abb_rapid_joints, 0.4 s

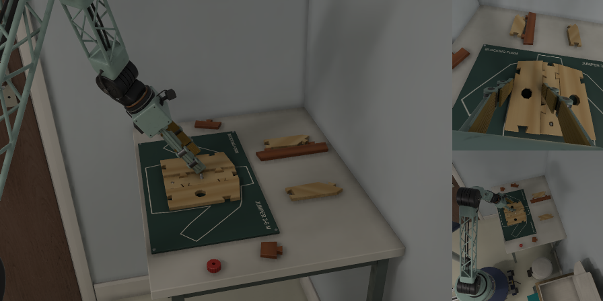R joints -67 45 109 108 -32 132, 506 678 49, 55 0 -83, 0 -100 0, 84. Torso joints 80. Base. Camera 359 -657 903, 15 83 -53, 98 -20 -3
MoveAbsJ [-66.9,45.1,109.3,107.7,-32.3,132.0], vmax, fine, tool0;
g_MoveTo 83.9;
Set_torso [80.4];
Set_base [0.0,0.0,0.0];

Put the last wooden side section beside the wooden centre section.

MoveAbsJ [-66.9,45.2,109.1,108.2,-32.5,131.9], vmax, fine, tool0;
g_MoveTo 94.2;
Set_base [0.1,0.0,0.0];
